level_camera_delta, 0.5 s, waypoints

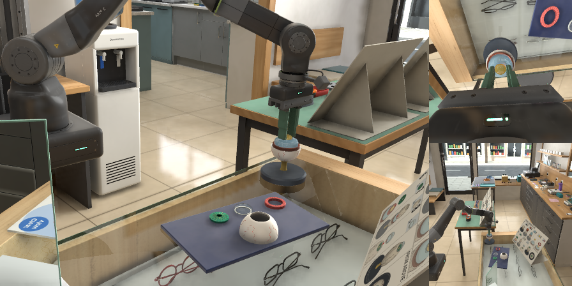R 195 345 1022, 0 100 0, -74 0 -67, 25. Camera 1264, 2 35 94, 100 -4 0

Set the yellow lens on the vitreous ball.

R500500500500500500535
